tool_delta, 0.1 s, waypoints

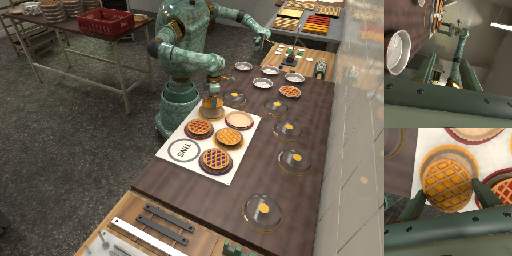R 106 711 1009, 2 100 0, 7 0 -100, 87. L 422 651 1557, -45 1 -89, 0 -100 -1, 46. Base. Camera 790, 0 66 75, 100 0 0

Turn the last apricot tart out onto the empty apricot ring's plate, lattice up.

R500500499500500500499 L500500500499500499500 B500500500
